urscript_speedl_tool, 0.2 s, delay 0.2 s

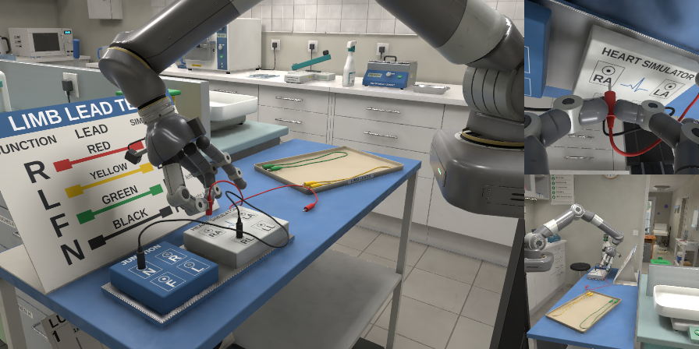R -95 313 728, 45 89 -8, 30 -6 95, 4, tips 0 -16 158, 30 94 176, 0 12 160, -30 94 176. Base. Camera 409, 0 33 94, 100 -1 0

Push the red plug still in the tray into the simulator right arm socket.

speedl(in_tool([0.003, -0.001, 0.004, 0.00, 0.00, 0.00]), a=5)
rq_move(255)
set_thumb([0.000, 0.000, 0.000])
set_index([0.000, 0.000, 0.000])
set_middle([0.000, 0.000, 0.000])
set_ring([0.000, 0.000, 0.000])
set_base([0.000, 0.000, 0.00])
